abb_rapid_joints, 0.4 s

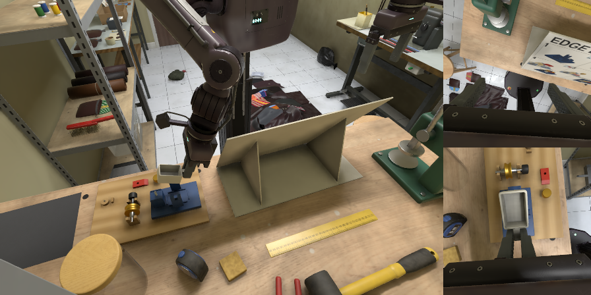R joints -47 137 20 109 -67 7 -118, 417 -419 1014, -9 -38 -92, -98 22 0, 11. L joints 134 29 -119 105 -76 35 161, 463 128 1185, 0 0 -100, 0 -100 0, 110. Torso joints 822. Base. Camera 799 -479 1466, -65 28 -71, 44 89 -6
T_ROB_R: MoveAbsJ [-47.4,137.0,20.0,109.4,-67.0,6.8,-117.7], vmax, fine, tool0;
T_ROB_R: g_MoveTo 10.9;
T_ROB_L: MoveAbsJ [134.1,29.3,-118.8,105.1,-75.6,34.8,160.6], vmax, fine, tool0;
T_ROB_L: g_MoveTo 110.0;
Set_torso [821.8];
Set_base [0.0,0.0,0.0];

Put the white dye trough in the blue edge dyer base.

T_ROB_R: MoveAbsJ [-51.5,138.0,20.2,107.8,-65.0,5.1,-116.6], vmax, fine, tool0;
T_ROB_R: g_MoveTo 0.0;
T_ROB_L: MoveAbsJ [134.1,29.2,-118.9,104.9,-75.6,34.9,160.4], vmax, fine, tool0;
Set_base [-0.1,0.2,0.0];
